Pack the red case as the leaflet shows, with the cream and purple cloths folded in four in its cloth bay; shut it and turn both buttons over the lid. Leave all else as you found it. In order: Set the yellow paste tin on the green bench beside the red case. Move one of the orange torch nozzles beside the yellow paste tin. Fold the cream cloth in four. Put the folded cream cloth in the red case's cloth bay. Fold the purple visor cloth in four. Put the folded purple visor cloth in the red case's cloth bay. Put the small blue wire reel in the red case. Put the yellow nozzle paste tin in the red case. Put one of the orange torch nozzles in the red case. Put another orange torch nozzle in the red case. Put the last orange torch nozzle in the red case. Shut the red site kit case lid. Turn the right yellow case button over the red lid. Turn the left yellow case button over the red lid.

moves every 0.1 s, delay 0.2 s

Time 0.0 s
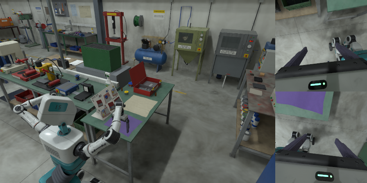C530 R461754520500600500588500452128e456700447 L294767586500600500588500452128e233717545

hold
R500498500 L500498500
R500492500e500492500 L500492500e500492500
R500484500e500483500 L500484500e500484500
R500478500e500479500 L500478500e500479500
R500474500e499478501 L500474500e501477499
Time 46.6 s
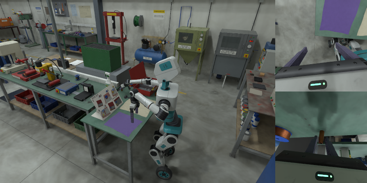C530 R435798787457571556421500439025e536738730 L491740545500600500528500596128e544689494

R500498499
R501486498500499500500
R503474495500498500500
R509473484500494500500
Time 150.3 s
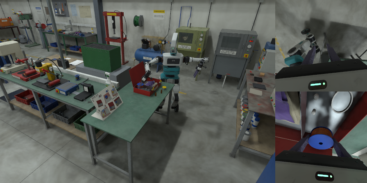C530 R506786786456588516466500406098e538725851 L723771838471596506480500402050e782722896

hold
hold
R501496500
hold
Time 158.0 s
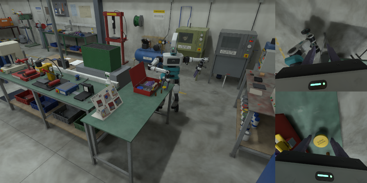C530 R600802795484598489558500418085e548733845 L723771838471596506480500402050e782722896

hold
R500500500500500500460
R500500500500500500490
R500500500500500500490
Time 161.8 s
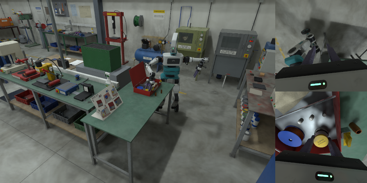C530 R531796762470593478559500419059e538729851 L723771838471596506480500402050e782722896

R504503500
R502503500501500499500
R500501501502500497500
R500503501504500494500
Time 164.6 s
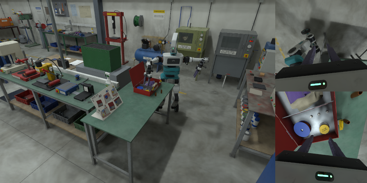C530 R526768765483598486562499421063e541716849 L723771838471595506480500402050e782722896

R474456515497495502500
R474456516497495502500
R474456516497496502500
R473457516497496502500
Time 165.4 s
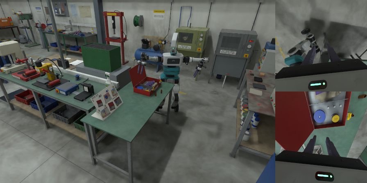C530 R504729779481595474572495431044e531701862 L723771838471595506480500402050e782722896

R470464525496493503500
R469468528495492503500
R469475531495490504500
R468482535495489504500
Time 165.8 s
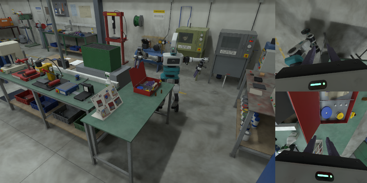C530 R491712789480592466579494439044e529693869 L723771838471595506480500402050e782722896

R470493539495488504500
R473504542495487504500
R477515542495487504500
R481523540495487504500
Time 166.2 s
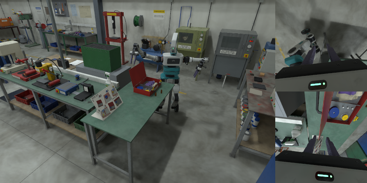C530 R478704805482588455589495454044e520695882 L723771838471595506480500402050e782722896

R485531537495486503500
R489535535495485502500
R493540532496484502500
R497543527496483501500
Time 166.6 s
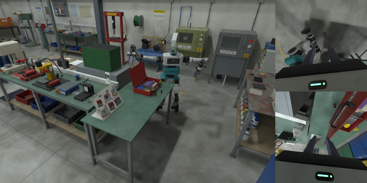C530 R469713822487582445596498473044e509712902 L723771838471595506480500402050e782722896

R502546520496483500500
R507548514497482500500e504527528
R512549507497481500500
R515549501498481500500
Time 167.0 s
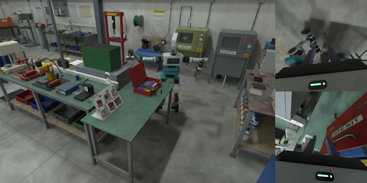C530 R468732834499578438600500498044e508726920 L723771838471595506480500402050e782722896

R518550497499482500500
R520549493499483499500e502509505
R521549491499483499500e501507500
R521548490499484499500e500502498
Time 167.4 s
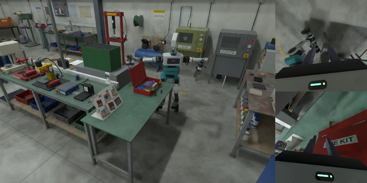C530 R475756835518576438596500529044e510735928 L723771838471596506480500402050e782722896

R521547489500486499500e499500494
R519543488500487500500
R516535488499490500500
R512528490500495500500
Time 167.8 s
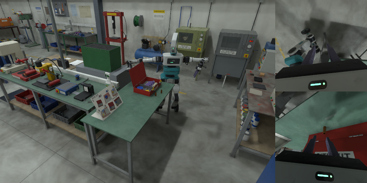C530 R483775831532575442588499548044e510735927 L723771838471596506480500402050e782722896

R507515494500498500500
R502505498
hold
hold
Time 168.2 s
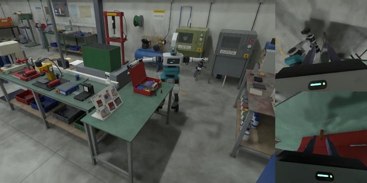C530 R489787826538575446582500557044e509734923 L723771838471596506480500402050e782722896

R507506492
R514513484
R514516484500500501500e497490491
R511516487e498489492
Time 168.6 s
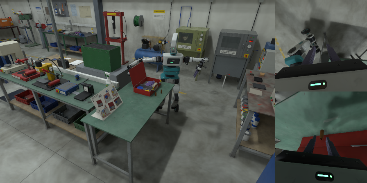C530 R491789824538575445582500557044e509732922 L723771838471596506480500402050e782722896

R509516488e498491490
R508514489e498493489
R505509493
hold
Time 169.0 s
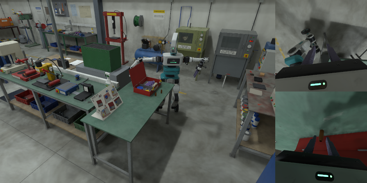C530 R495795819537575446582500557044e508729918 L723771838471596506480500402050e782722896

hold
R500500501500500500460
R500500500500500500460
R500500500500500500460
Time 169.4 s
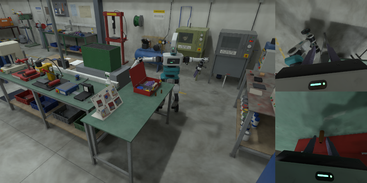C530 R496798817537575445582500557044e508728917 L723771838471596506480500402050e782722896

R500500500500500500469
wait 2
R498499501
R490491505
R480481507500502499500
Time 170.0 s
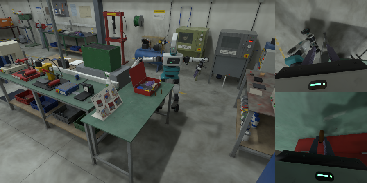C530 R496798817537575445582500557021e508728917 L723771838471596506480500402050e782722896

R472472504500506498500
R467465499499511498500
R464460496499514497500
R462458495499515497500
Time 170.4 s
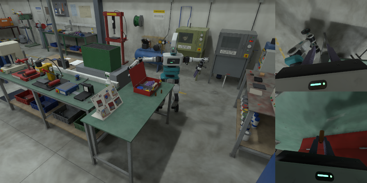C530 R489790819536575444585499553021e508728917 L723771838471596506480500402050e782722896

R462458494499515497500
R462457493499515497500
R463456493498516498500
R465455492498517498500
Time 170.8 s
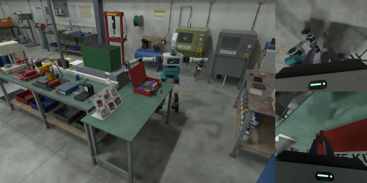C530 R472772817526572436594495534021e508726914 L723771838471596506480500402050e782722896

R469453491499518498500
R474451489500518499500
R481450487501519500500
R489450487502520501500
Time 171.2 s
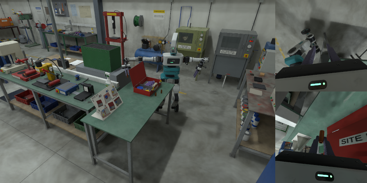C530 R456750814510570429599491506021e508718904 L723771838471596506480500402050e782722896

R497450485503519502500
R504450484503519501500
R513452483504519501500e507473486
R520455484506518501500
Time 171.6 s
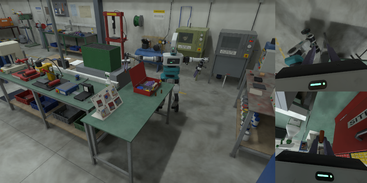C530 R452731809493572431598492481021e509713900 L723771838471596506480500402050e782722896

R526458484507517501500
R529464484507517500500
R530472485506518500500
R530481487505519500500
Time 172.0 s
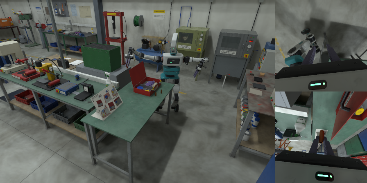C530 R460711802474577442589496455021e514700892 L723771838471596506480500402050e782722896

R530491489503519500500
R529499490502518499500
R528507491502518499500
R528513493502519500500e511494487
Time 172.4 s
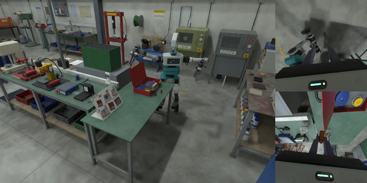C530 R473702796460581457573500431021e522691883 L723771838471596506480500402050e782722896

R528520494501519500500e508497489
R527523495500519500500
R526528496500519500500
R526533497500519500500
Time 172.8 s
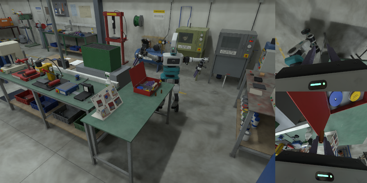C530 R485708793450582472550502414021e526689877 L723771838471596506480500402050e782722896

R526536497500519501500
R525539498500519501500
R525542499499519501500
R524544500499519502500
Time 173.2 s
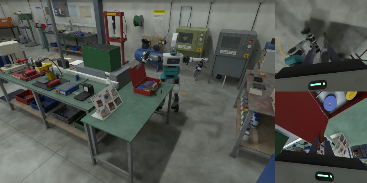C530 R497721791443581488524502403021e529691870 L723771838471596506480500402050e782722896

R524545500499519502500
R525546499500519502500
R525546499500519502500
R526547499500519502500
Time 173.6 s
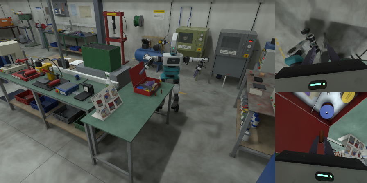C530 R507741791439579504495501400021e534697861 L723771838471596506480500402050e782722896

R525549500500518502500
R524549500500517503500
R522549500500516502500
R520547500500514502500
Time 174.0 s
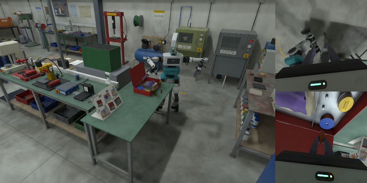C530 R520765790440577524463501407021e547710846 L723771838471596506480500402050e782722896

R514539500500510501500
R508529499500505501500
R504515499499502500500
R501505500
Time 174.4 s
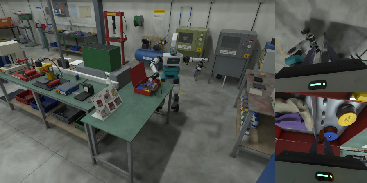C530 R527782790444575535447500415021e556720841 L723771838471596506480500402050e782722896

hold
hold
R501503500
R501507500
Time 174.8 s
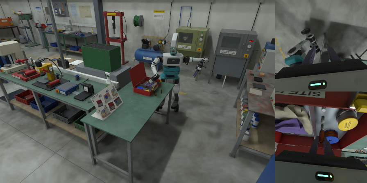C530 R528786790444575536446500416021e557723840 L723771838471596506480500402050e782722896

R501509500
R500509500
R500510500
R500511499500500500500
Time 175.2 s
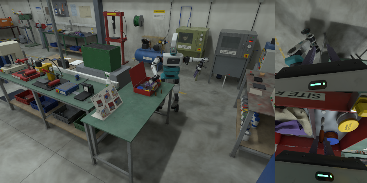C530 R528789790444575536446500416021e558724840 L723771838471596506480500402050e782722896

R500513499
R500514499
R500509499
hold
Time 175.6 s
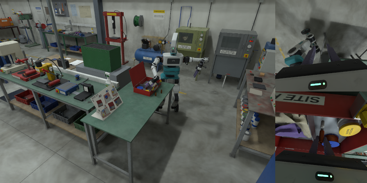C530 R528794790444575536446500416021e559727839 L723771838471596506480500402050e782722896

hold
R500500499500500500510
R500500499500500500508
hold
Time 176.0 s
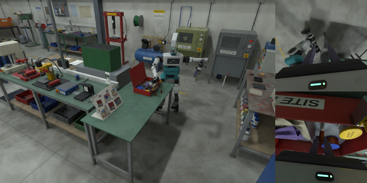C530 R528796790444575536446500416021e560729839 L723771838471596506480500402050e782722896

hold
R500497500
R500486500
R500475500
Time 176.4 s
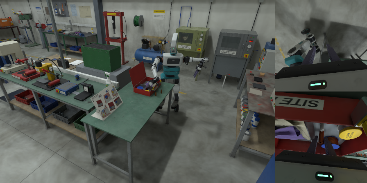C530 R528796790444575536446500416029e560729839 L723771838471596506480500402050e782722896

R500472497499497499500
R501477493499493499500
R502493488499488498500e492487504
R504508483499484498500
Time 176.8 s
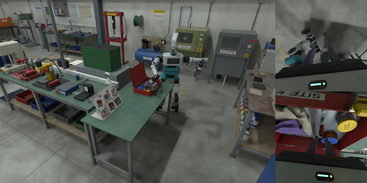C530 R528785789443576532450499413029e556722840 L723771838471596506480500402050e782722896

R509506479499482498500
R515495474499482497514
R520482470499482497500
R524474468500482497500
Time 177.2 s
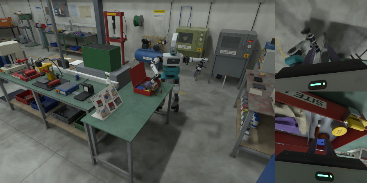C530 R531786781440578518471499404029e555720841 L723771838471596506480500402050e782723896

R527472468500482497500
R530476470501483497500
R532483473501483497500
R535492476500482496500
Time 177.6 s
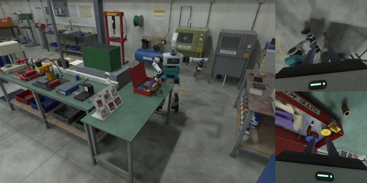C530 R541776767441580502497500400043e562715839 L723771838471596506480500402050e782723896

R536501480500482496500
R537509483500482496500
R537517485501483496500
R533522486501484496500
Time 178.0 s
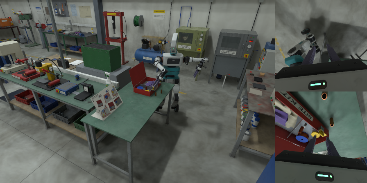C530 R557773757447584488524501403043e569713837 L723771838471596506480500402050e782723896

R521526488500488497500
R508525490500492498500
R502517494500496499500
hold
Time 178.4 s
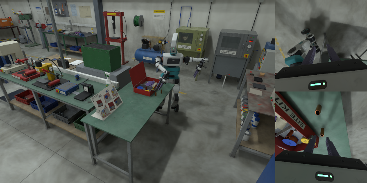C530 R568783752454586478544500410043e572717836 L723771838471596506480500402050e782723896

hold
hold
R493509497
R487519494500499500500
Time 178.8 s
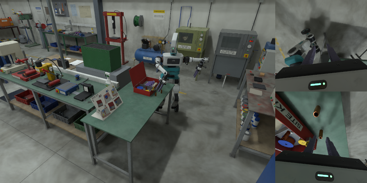C530 R569786751455586477546500411043e572719836 L723771838471596506480500402050e782723896

R487522494
R489519495
R491517495
R492516495
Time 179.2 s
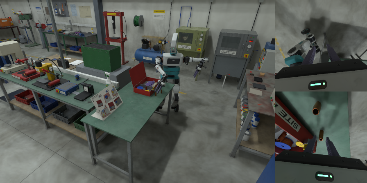C530 R564793749455587477546500411043e573723836 L723771838471596506480500402050e782723896

R494510497
R498503499
R500500500
R500500500500500500460
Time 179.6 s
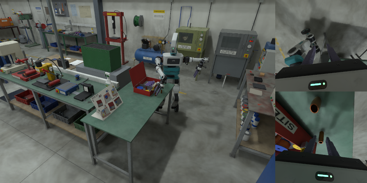C530 R561799747455586477546500411043e576728835 L723771838471596506480500402050e782723896

R500500500500500500460
R500500500500500500460
R500500500500500500460
hold
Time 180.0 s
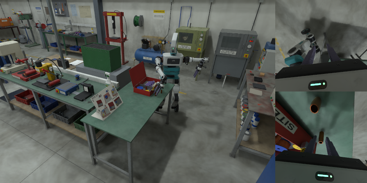C530 R561799747456586477547500411029e575728835 L723771838471596506480500402050e782723896

hold
R500498500
R500487501500501500500
R501475503500502500500
R506470515500507500500
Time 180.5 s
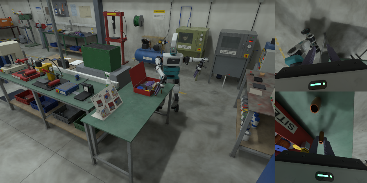C530 R561798747455587477546500411021e575728835 L723771838471596506480500402050e782723896

R511471528500513500500
R512472534500516501500
R511473537501517500500
R506474536501518500500
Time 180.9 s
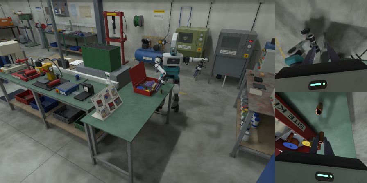C530 R564785755452586482534499406021e570719836 L723771838471596506480500402050e782723896

R498474534501519500500
R484475528500519499500
R471478523500518499500
R465488519500518499500
